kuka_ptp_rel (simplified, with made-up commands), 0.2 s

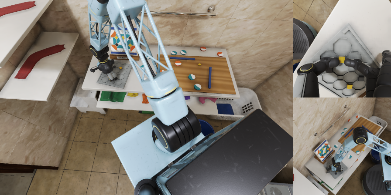R joints 2 44 9 111 -14 24 19, 685 57 22, 5 1 -100, 100 -3 5, 12, tips 0 -19 158, 30 119 162, 0 16 160, -30 118 163. Torso joints 540. Camera -5 168 853, 40 -26 -88, -55 -84 0

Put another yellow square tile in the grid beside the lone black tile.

PTP_REL {A1 0.07, A2 -0.29, A3 0.08, A4 0.07, A5 0.06, A6 0.21, A7 -0.05}
GRIP(13.3)
SET_thumb({thumb_x 0.0, thumb_y -2.2, thumb_z 0.8})
SET_middle({middle_x 0.0, middle_y 2.6, middle_z 0.5})
